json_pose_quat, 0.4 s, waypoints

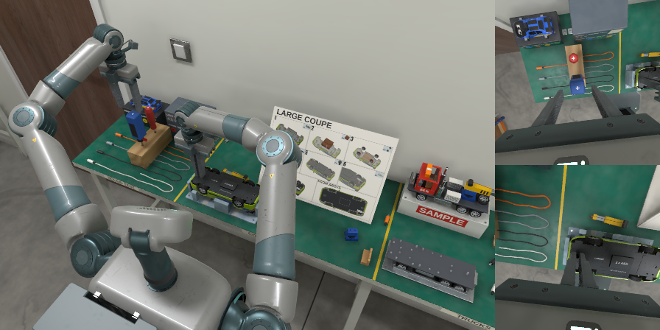R 521 219 893, 0 0 -100, 1 -100 0, 8. L 569 514 1063, 0 0 -100, 2 -100 0, 70. Base. Camera -214 -372 1880, 61 33 -72, 44 -90 -4
{"right": {"position": [0.521, 0.219, 0.893], "rotation": [0.001, 1.000, 0.003, -0.001], "gripper": 0.008}, "left": {"position": [0.569, 0.514, 1.063], "rotation": [0.000, -1.000, -0.011, 0.002], "gripper": 0.070}, "base": [0.000, 0.000, 0.000]}

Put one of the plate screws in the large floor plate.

{"right": {"gripper": 0.034}}
